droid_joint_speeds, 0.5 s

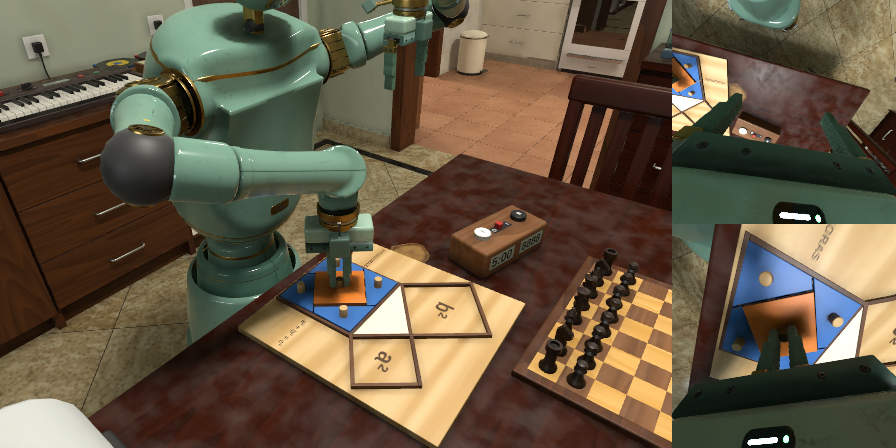R joints 117 40 -113 119 -115 85 -76, 458 -159 47, 0 0 -100, 77 64 0, 12. L joints 128 51 -70 127 -108 140 -148, 358 202 302, 0 0 -100, 0 100 0, 110. Torso joints 190. Base. Camera 869 -690 592, -52 66 -54, 79 61 -1

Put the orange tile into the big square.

[-0.03, 0.00, -0.01, 0.00, -0.03, -0.03, 0.02, 1.00, 0.00, 0.00, 0.00, 0.00, 0.00, 0.00, 0.00, 0.00, 0.000, 0.000, 0.000, 0.000]
